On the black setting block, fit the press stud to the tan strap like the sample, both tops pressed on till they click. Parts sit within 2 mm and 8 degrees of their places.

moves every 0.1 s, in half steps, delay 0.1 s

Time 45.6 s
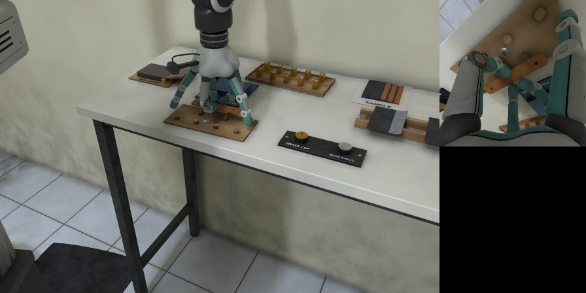C535 R495608443500600500542500591020t500481633i595469643m510515632r490515632l411471645e455459410

R542446472m501495498r499495498
R563452460500502500500
R577460453
R586470447500502500500
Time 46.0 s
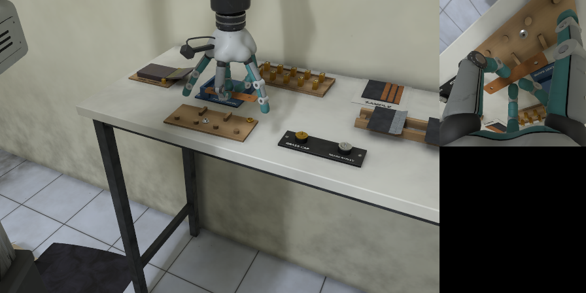C535 R507597435500600500543500590020t500481633i595469643m510515632r490515632l411471645e457453401

R587478446500504500500
R587484446
R587490446498502499500
R587494446498502499500
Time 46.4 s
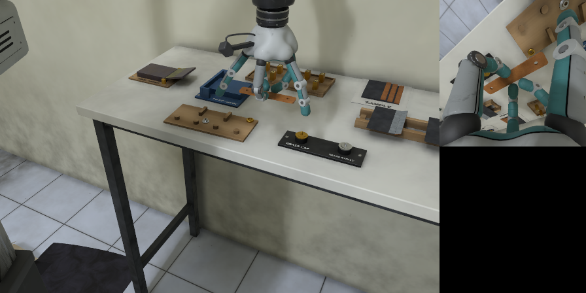C535 R524594426499600500545500590020t500481633i595469643m510515632r490515632l411471645e462455395

R585498445498504499500
R579502450501504498500t500506495m502495499r498495499
R568508457
R552512465
